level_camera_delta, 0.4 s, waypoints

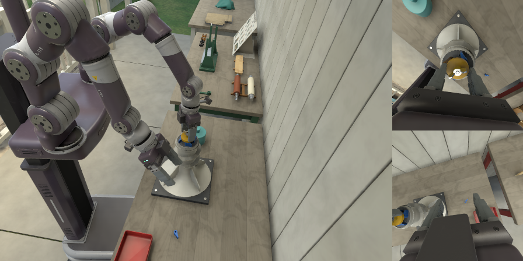R -23 626 494, 60 79 -13, -22 1 -98, 73. L 21 697 747, 0 100 0, 46 1 -89, 51. Base. Camera 988, 5 67 74, 100 -8 0

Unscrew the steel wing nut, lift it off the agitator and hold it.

R500500500 L500500500500581500462
